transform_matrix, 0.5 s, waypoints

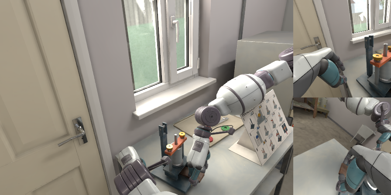R 621 -253 25, -1 1 -100, 33 94 1, 23, tips 24 29 133, 25 89 135, 9 56 79. L 834 -164 116, 0 -48 -88, -79 54 -30, 20, tips 22 -38 153, 30 -78 154, 6 -78 155. Base. Camera 575 329 663, 34 -84 -42, -94 -33 -9
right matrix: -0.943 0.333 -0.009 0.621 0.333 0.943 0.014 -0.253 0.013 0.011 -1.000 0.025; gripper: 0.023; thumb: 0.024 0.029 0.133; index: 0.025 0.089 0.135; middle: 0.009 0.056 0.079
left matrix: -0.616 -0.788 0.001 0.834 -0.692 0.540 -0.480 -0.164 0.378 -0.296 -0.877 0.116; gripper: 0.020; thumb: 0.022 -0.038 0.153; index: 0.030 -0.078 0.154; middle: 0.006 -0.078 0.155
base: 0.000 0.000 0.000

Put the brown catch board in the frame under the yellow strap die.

right matrix: -0.940 0.335 0.059 0.651 0.335 0.942 -0.017 -0.264 -0.062 0.004 -0.998 0.017; gripper: 0.009; thumb: 0.027 0.051 0.124; index: 0.028 0.068 0.127; middle: 0.009 0.055 0.080
left matrix: -0.616 -0.788 0.001 0.833 -0.691 0.540 -0.480 -0.164 0.378 -0.296 -0.877 0.116; middle: 0.005 -0.078 0.154
